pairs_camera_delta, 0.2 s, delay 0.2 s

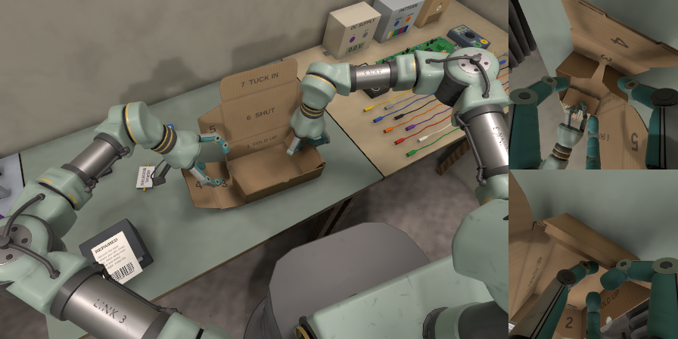R 132 -64 864, -7 54 84, 41 78 -47, 9, tips 0 0 147, 16 9 108, -16 10 108. L -102 -10 757, 56 32 76, -81 2 59, 77, tips 0 46 147, 40 -23 147, -41 -23 146. Base. Camera 763, 1 -52 -85

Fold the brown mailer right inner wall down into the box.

R: position x=+0 y=+0 z=+2 rotation rx=+0.1 ry=+0.0 rz=+0.1 grip=+1 thumb thumb_x=+0 thumb_y=-3 thumb_z=+2 index index_x=-1 index_y=+0 index_z=+0 middle middle_x=+0 middle_y=+0 middle_z=+0 | L: position x=-6 y=+5 z=+4 rotation rx=+8.6 ry=-2.0 rz=+19.2 grip=+1 thumb thumb_x=+0 thumb_y=+0 thumb_z=+0 index index_x=+0 index_y=+0 index_z=+0 middle middle_x=-1 middle_y=+0 middle_z=+1 | base forward=+0 left=+0 turn_left=+0.0
